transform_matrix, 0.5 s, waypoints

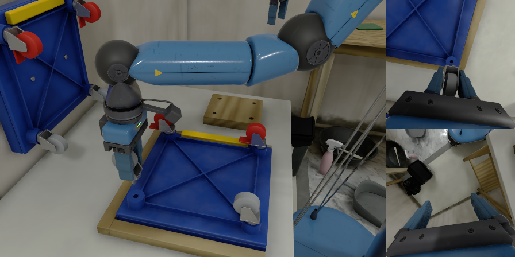R 530 -341 226, 0 0 -100, 0 100 0, 94. L 454 579 147, 0 0 -100, -37 93 0, 35. Base. Camera 86 912 580, 45 -68 -57, -83 -56 2
right matrix: -1.000 0.000 -0.001 0.530 0.000 1.000 0.000 -0.341 0.001 0.000 -1.000 0.226; gripper: 0.094
left matrix: -0.931 -0.366 0.005 0.454 -0.366 0.931 0.000 0.579 -0.004 -0.001 -1.000 0.147; gripper: 0.035
base: 0.000 0.000 0.000

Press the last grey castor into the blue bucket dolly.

right matrix: -1.000 0.000 0.000 0.530 0.000 1.000 0.000 -0.341 0.000 0.000 -1.000 0.226
left matrix: -0.931 -0.366 0.004 0.454 -0.366 0.931 0.000 0.580 -0.004 -0.002 -1.000 0.110; gripper: 0.026
